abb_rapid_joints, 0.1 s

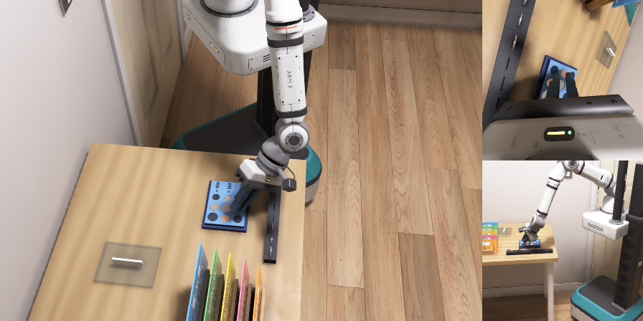R joints -75 57 98 -78 39 -121, 342 535 52, 64 4 -77, 76 -9 64, 12. Torso joints 541. Base. Camera 699 1153 1123, -32 -54 -78, -86 51 0
MoveAbsJ [-75.2,57.4,98.4,-78.1,38.6,-120.6], vmax, fine, tool0;
g_MoveTo 11.7;
Set_torso [541.1];
Set_base [0.0,0.0,0.0];

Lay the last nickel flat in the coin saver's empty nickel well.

MoveAbsJ [-75.2,55.0,101.8,-85.3,33.0,-106.7], vmax, fine, tool0;
